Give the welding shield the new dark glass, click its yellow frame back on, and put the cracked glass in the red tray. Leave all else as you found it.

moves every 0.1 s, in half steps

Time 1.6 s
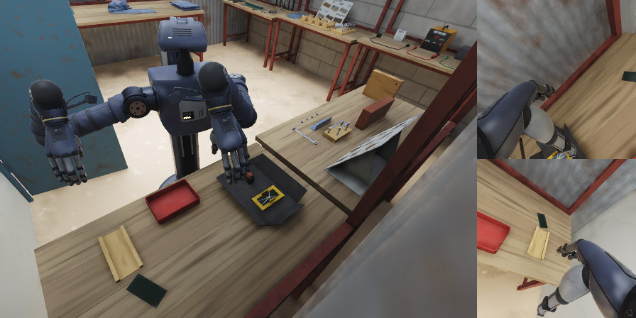C544 R389639377500600500545500410096t515488623i521606624m504606625r487607622l472604602e334652425 L497614362500600500455500590096t515512623i521394624m504394625r487393622l472396602e515621434

hold
hold
hold
hold
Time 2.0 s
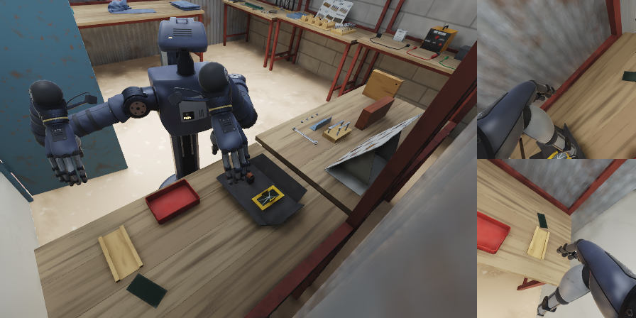C544 R389639377500600500545500410096t515488623i521606624m504606625r487607622l472604602e334652425 L498614362500600500455500590096t515512623i521394624m504394625r487393622l472396602e515621434

Rr500499500
Ri501500500m501500500r500482501l500495503
Ri502500500r501452490l503467506
Rm502500500r502437461l507440489
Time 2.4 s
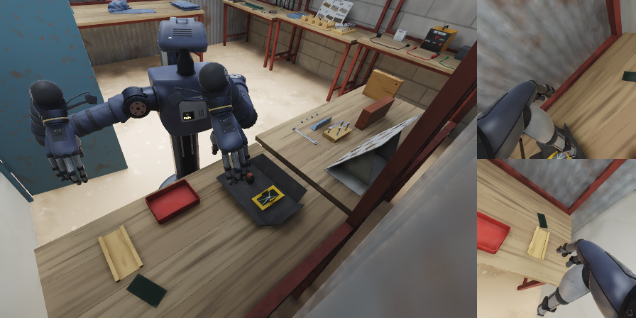C544 R389639377500600500545500410096t515488623i522605624m505606625r488572618l474584609e334652425 L498614362500600500455500590096t515512623i521394624m504394625r487393622l472396602e515621434

Ri502500500r502455449l507442460
Rr501481459l502470454
Rr501498483l500494469
Rl501501489
